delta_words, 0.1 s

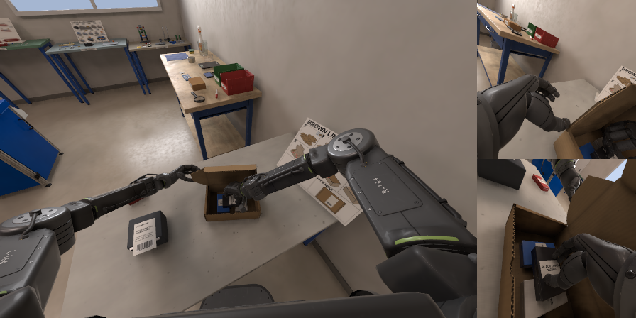R -27 639 349, -3 100 2, -81 -4 59, 32, tips 12 18 104, 18 62 106, 3 62 105, -11 63 102, -23 64 91. L -191 581 437, 93 38 1, 1 0 -100, 45, tips 12 -12 105, 17 -69 105, 3 -69 105, -11 -69 102, -23 -71 92. Base. Camera 701, 0 74 68, 100 0 0

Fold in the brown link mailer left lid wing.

R down 10 near 1 tipleft 1 open 3t501496501i500501500r500501500l500500500 L right 11 down 3 near 22 tipnear 1 cw 4 open 2t500502500i500501500m500501500r500501500 B500500500
